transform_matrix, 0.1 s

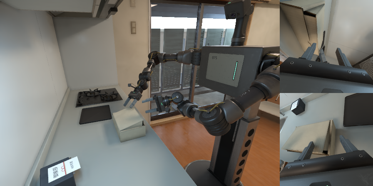R 616 -343 113, 72 32 -61, 24 -95 -20, 85. L 545 -176 164, 87 -41 -28, 26 -11 96, 66. Base. Camera 865 566 557, -33 -88 -35, -93 37 -3
right matrix: 0.647 0.244 0.723 0.616 0.002 -0.948 0.318 -0.343 0.763 -0.204 -0.614 0.113; gripper: 0.085
left matrix: 0.428 0.258 0.866 0.545 0.904 -0.112 -0.414 -0.176 -0.010 0.960 -0.281 0.164; gripper: 0.066
base: 0.000 0.000 0.000

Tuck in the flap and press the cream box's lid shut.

right matrix: 0.648 0.245 0.721 0.612 0.006 -0.949 0.317 -0.343 0.762 -0.201 -0.616 0.095
left matrix: 0.395 0.284 0.874 0.539 0.918 -0.088 -0.387 -0.124 -0.033 0.955 -0.295 0.159; gripper: 0.055
